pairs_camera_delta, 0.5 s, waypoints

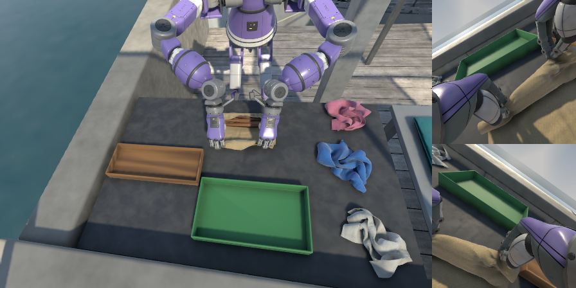R 25 -4 918, 16 52 84, -11 85 -51, 0, tips 16 49 120, 21 55 125, 4 54 124, -12 52 122. L 186 -12 942, -1 47 88, 11 -88 46, 0, tips 16 -45 121, 22 -58 125, 4 -55 123, -13 -53 122. Base. Camera 1647, -11 -52 -85

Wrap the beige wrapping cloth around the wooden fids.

R: position x=+0 y=+1 z=+0 rotation rx=-0.2 ry=+0.1 rz=+0.0 thumb thumb_x=+2 thumb_y=+9 thumb_z=-4 index index_x=-1 index_y=-11 index_z=-4 middle middle_x=+0 middle_y=-4 middle_z=-2 ring ring_x=+0 ring_y=+1 ring_z=+0 | L: position x=+0 y=+1 z=+1 rotation rx=-0.1 ry=+0.0 rz=+0.1 thumb thumb_x=+0 thumb_y=-9 thumb_z=-3 index index_x=-2 index_y=+10 index_z=-3 middle middle_x=+0 middle_y=+1 middle_z=+0 ring ring_x=+0 ring_y=-1 ring_z=+0 | base forward=+0 left=+0 turn_left=+0.0
